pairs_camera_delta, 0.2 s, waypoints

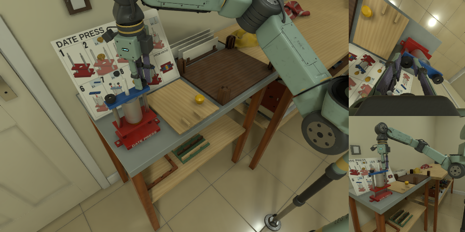R -97 -106 595, 4 67 74, -34 70 -62, 27. Base. Camera 575, -4 -67 -74

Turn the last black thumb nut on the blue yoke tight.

position x=-1 y=-2 z=+0 rotation rx=+1.1 ry=+19.1 rz=+21.1 grip=-27 | base forward=+0 left=+0 turn_left=+0.0
